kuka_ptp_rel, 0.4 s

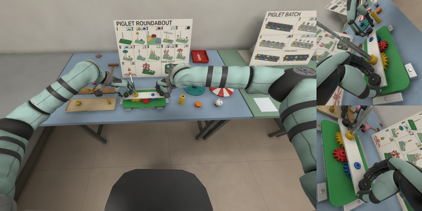R joints 87 43 -83 96 73 -54 58, 549 -10 54, -1 0 -100, 75 66 -1, 29, tips 13 18 105, 20 60 105, 5 60 105. L joints 50 53 -35 97 101 -77 -2, 539 181 54, -1 0 -100, -46 89 1, 33, tips 12 -17 105, 20 -62 105, 5 -62 105. Torso joints 192. Base. Head 1 46. Camera 170 2 518, 54 1 -84, 2 -100 0

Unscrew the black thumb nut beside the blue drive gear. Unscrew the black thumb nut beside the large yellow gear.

R: PTP_REL {A1 2.22, A2 -8.39, A3 -0.77, A4 0.15, A5 0.41, A6 -34.31, A7 55.66}
R: GRIP(30.1)
R: SET_middle({middle_x 0.0, middle_y 1.0, middle_z 0.0})
L: PTP_REL {A1 -0.01, A2 0.02, A3 -0.01, A4 0.09, A5 -0.05, A6 0.01, A7 0.08}
L: GRIP(33.1)
